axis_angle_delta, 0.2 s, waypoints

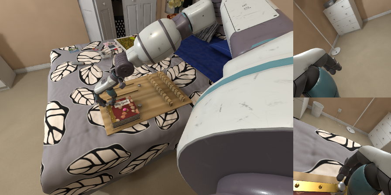R 629 -389 770, -1 -1 -100, 86 51 -1, 25, tips 22 35 153, 34 80 154, 9 81 154. L 788 338 1075, 0 0 -100, -100 0 0, 119, tips 22 14 152, 30 -130 154, 6 -130 154. Base. Head -60 45. Camera 202 -71 1299, 35 -61 -71, -87 -50 0

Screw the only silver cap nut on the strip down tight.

right position: 0.0 -0.1 -0.1; rotation: 0.05 0.03 1.00 9.0; gripper: 2.6; thumb: 0.0 0.0 0.0; index: 0.0 0.0 0.0; middle: 0.0 0.1 0.0
left position: 0.0 0.1 0.0
base: 0.0 0.0 0.0
head: 0.1 0.0
